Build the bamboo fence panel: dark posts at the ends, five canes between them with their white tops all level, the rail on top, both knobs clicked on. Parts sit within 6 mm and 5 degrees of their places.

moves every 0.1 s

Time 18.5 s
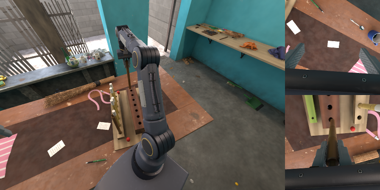C550 R475616411500600500404500474019e505555339 L390580264500600500435500424110e426534196 E451550

R508516501
R503516500
R500514498
R500515498
R500518499
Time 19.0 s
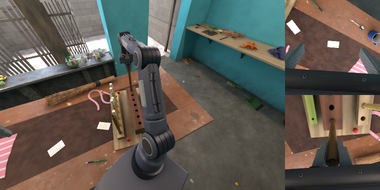C550 R476623412500600500404500474019e507555340 L390581264500600500435500424110e427534196 E451550

R500524499
R500532499
R500540499 L500500500
R501540499
R501536499
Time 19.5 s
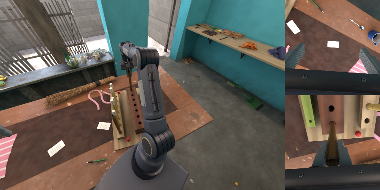C550 R476637412500600500403500474019e506558343 L390581264500600500435500424110e426534196 E451550

R501530499
R501524499
R501515499
hold
R501508499
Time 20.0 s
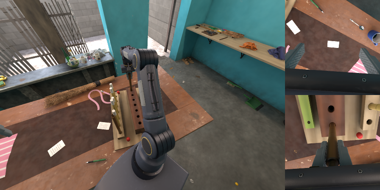C550 R476644413500600500403500474019e505560345 L390581265500600500435500424110e426534197 E451550

R501504499
hold
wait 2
R501504499500500500514
hold
hold
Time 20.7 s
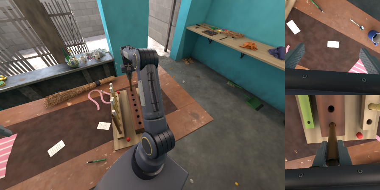C550 R476644412500600500403500474019e505560344 L390581264500600500435500424110e426534196 E451550

hold
hold
hold
R500495497500500500522
R500485494
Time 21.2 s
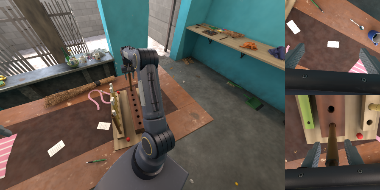C550 R476643411500600500403500474054e505560344 L390581264500600500435500424110e427534196 E451550

R498478483
R495478465
R493484451
R492487445e517471469
R492489445
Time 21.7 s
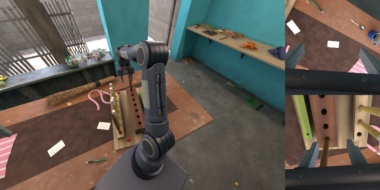C550 R473635391500600500403500474055e511547332 L390581264500600500435500424110e427534196 E451550

R492489444
R492490444500500500500
R491489443
R492489444
R492490444
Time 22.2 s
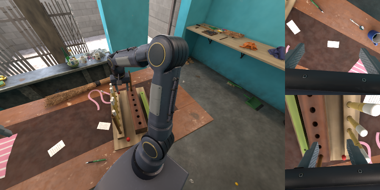C550 R469630363500600501403500474055e520538317 L390581264500600500435500424110e426534196 E451550

R492490443
R492490444
R492489444
R492489443
R492490445
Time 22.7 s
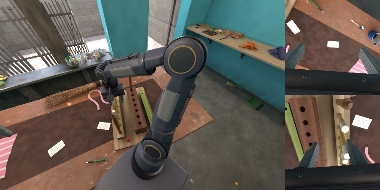C550 R464625334500600501403500474055e530535307 L390581264500600500435500424110e426534196 E451550

R492491449
R494492456
R496494467
R498496480
hold
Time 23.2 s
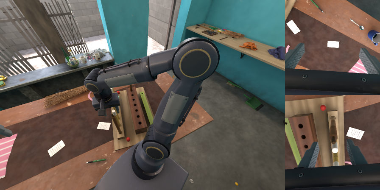C550 R461622318500600500403500474055e533534305 L390581264500600500435500424110e426534196 E451550

hold
hold
hold
R500508499500500501495
R500518499500500501487
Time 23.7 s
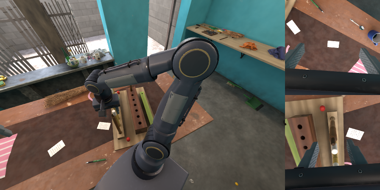C550 R461624317500600500403500474055e533534305 L390581264500600500435500424110e426534196 E451550

R499529500
R499536501500500500478
R500537500
R501532500500500500494
R501525499
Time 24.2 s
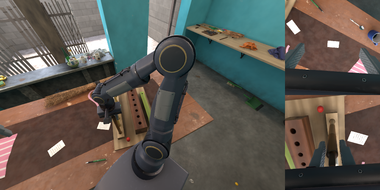C550 R461640318500600500403500474027e523534309 L390581264500600500435500424110e426534196 E451550

R501517499
R501509499
hold
hold
R500499500500500501473
hold
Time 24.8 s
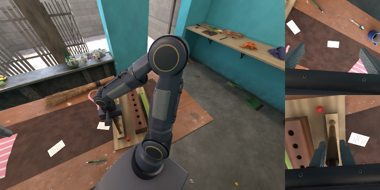C550 R461645318500600500403500474027e520535310 L390581264500600500435500424110e426534196 E451550

hold
hold
hold
hold
R501498499
R501490499
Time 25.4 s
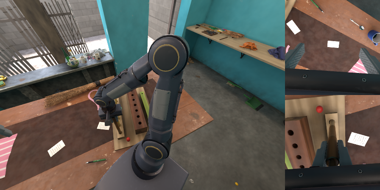C550 R461644318499600500403499474019e520535310 L390581264500600500435500424110e426534196 E451550

R501479499
R501467499
R501458499
R501453499
R504450500
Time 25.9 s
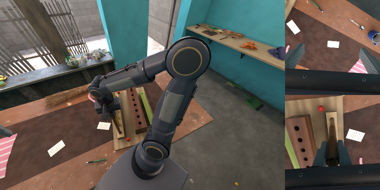C550 R461627318499600500403499474019e531534306 L390581264500600500435500424110e426534196 E451550

R518459504
R532469509
R540483513
R540492516
R531498515
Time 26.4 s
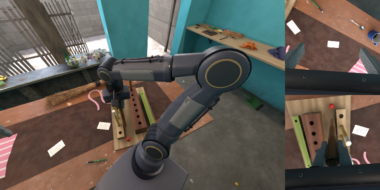C550 R473614322499600500403498474019e548537297 L390581264500600500435500424110e426534196 E451550

R520499512
R510499506
hold
hold
hold
hold
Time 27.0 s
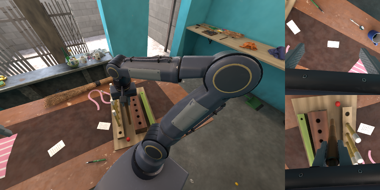C550 R481614326499600500403499474019e551537295 L390581264500600500435500424110e426534196 E451550

R511500502
R522500506500500499500
R534499509
R538500510
R532506508
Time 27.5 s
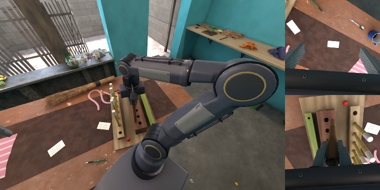C550 R492614330500600500403500474019e558540290 L390581264500600500435500424110e426534196 E451550

R520513504
R509516501
R503516500
R501514499
R501515499
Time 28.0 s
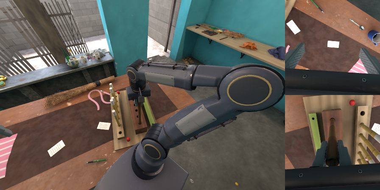C550 R497621331500600500403500474019e558540288 L390581264500600500435500424110e426534196 E451550

R500519499
R500524499
R501532499
R501538499
R501538499
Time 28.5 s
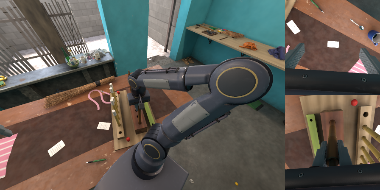C550 R497632331500600500403500474019e553538291 L390581264500600500435500424110e426534196 E451550

R501535499
R501529499
R501522499
R501514499
R501510499
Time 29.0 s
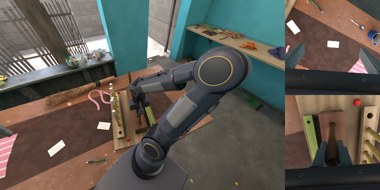C550 R497644332500600500404500474020e547536296 L390581265500600500435500424110e426534197 E451550

R501506499
R501503499
R501502499
hold
hold
R501502499500501499514
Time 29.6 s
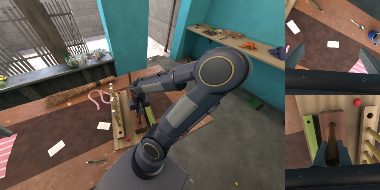C550 R497644331500600500403500474019e547536296 L390581264500600500435500424110e426534196 E451550

hold
hold
hold
R501502499500500500500
hold
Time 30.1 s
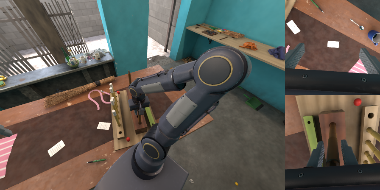C550 R498644331500600500403500474033e547536296 L390581264500600500435500424110e426534196 E451550

R501499499500500500512
R500491499
R497481501500500500510
R490470503
R481464506
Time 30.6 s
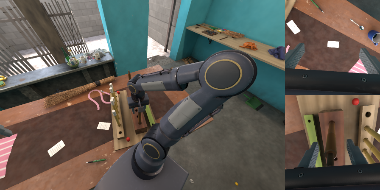C550 R496637332500600500403500474055e550537294 L390581264500600500435500424110e426534196 E451550

R471466509
R463472512
R457483514
R455494516
R453501516
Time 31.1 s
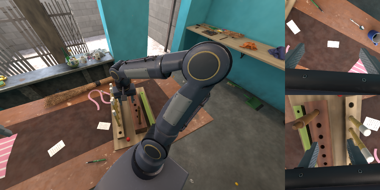C550 R477626338501600500403501475055e538535302 L390581264500600500435500424110e426534196 E451550

R454504516
R456506515
R461505513
R470504510
R480502506
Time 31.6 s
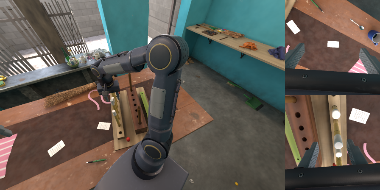C550 R457628345501600500403501474055e518536313 L390581264500600500435500424110e427534196 E451550

R492501503
hold
hold
R501499499
R501501499500500500491
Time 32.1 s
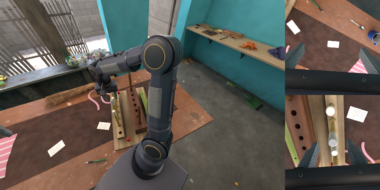C550 R453629347500600500403500474055e516536314 L390581264500600500435500424110e426534196 E451550

R501508499
R501518500500500501478
R501526500
R501530499500500500486
R500526499
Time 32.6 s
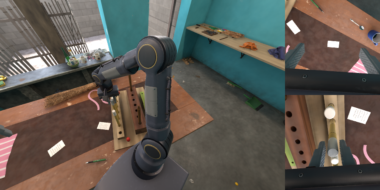C550 R453640347500600500403500474027e512538316 L390581264500600500435500424110e426534196 E451550

R500520499
R501509500
hold
R501499499
R501499499500500501472
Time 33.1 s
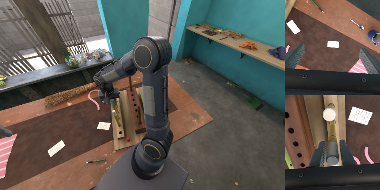C550 R453644347500600500403500474027e510539318 L390581264500600500435500424110e427534196 E451550

hold
hold
hold
hold
hold
R500498499
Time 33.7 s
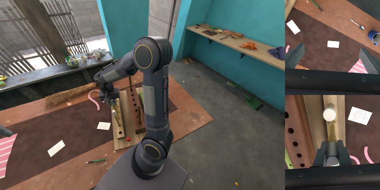C550 R453644347499600500403499474019e510539318 L390581264500600500435500424110e427534196 E451550

R500488499
R501476499
R501461499
R502451499
R505445500
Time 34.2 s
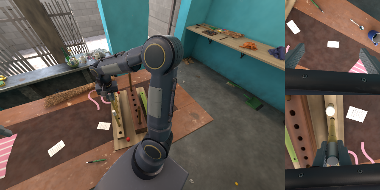C550 R454627347499600500403499474019e516536314 L390581264500600500435500424110e427534196 E451550

R512447503
R527461510
R539478520
R537490534
R524497542
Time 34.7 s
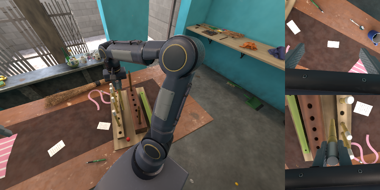C550 R467613357499600500403499474019e527535309 L390581264500600500435500424110e426534196 E451550

R513500538
R507500527
R504499512
R502499503
hold
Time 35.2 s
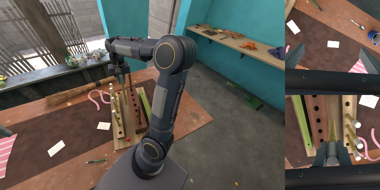C550 R470613367499600500403499474019e524536312 L390581264500600500435500424110e426534196 E451550

R500499499
hold
hold
hold
R500499499
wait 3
R511499501
R522499504500499499500
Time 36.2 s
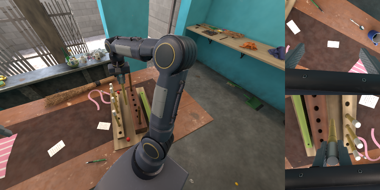C550 R471613367499600500403499474019e525536312 L390581264500600500435500424110e427534196 E451550

R534499508
R538500509
R532506508
R520513504
R509516501
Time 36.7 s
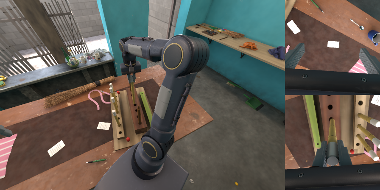C550 R485615371500600500404500474019e529535310 L390581264500600500435500424110e426534196 E451550

R503515500
R501514499
R501515499
R501519499
R501524499
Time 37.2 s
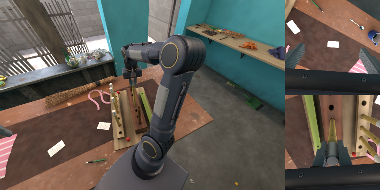C550 R487624371500600500404500474019e528536312 L390581264500600500435500424110e426534196 E451550

R500530499
R500533498
R501530498
R501524499
R501516499
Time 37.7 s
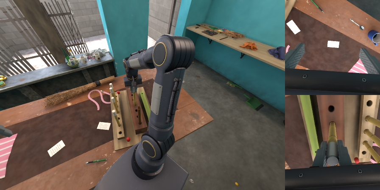C550 R487639371500600500404500474019e523538317 L390581264500600500435500424110e426534196 E451550

R501513499
R501507499
hold
hold
hold
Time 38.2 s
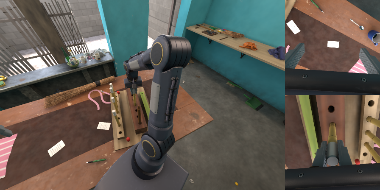C550 R487642371500600500404500474019e522538318 L390581264500600500435500424110e426534196 E451550

R500503499500500500514
hold
hold
hold
hold
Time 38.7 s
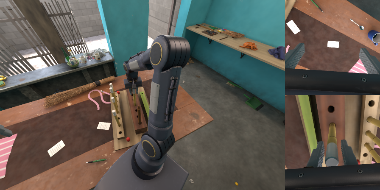C550 R487643371500600500404500474033e522539318 L390581264500600500435500424110e426534196 E451550

R501498499
R501492499500500500509
R501482499
R496470500500500500513
R489459500
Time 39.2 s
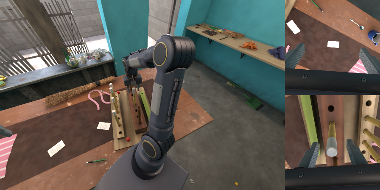C550 R486635371500600500404500474055e524537316 L390581264500600500435500424110e426534196 E451550

R475462501
R459476503
R448494504
R444504504
R445509504
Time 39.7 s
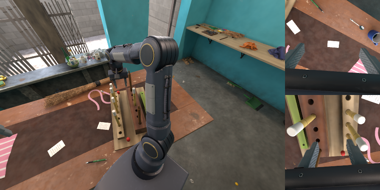C550 R466628373501600499404501474055e514539320 L390581264500600500435500424110e426534196 E451550

R449510504501500501500
R457509503
R469506502
R482503501
R493501500
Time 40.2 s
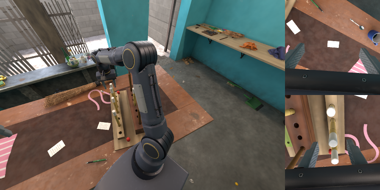C550 R446632375500600500404500474055e500545325 L390581264500600500435500424110e427534196 E451550

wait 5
R501499500
hold
hold
hold
R501509500500500500491
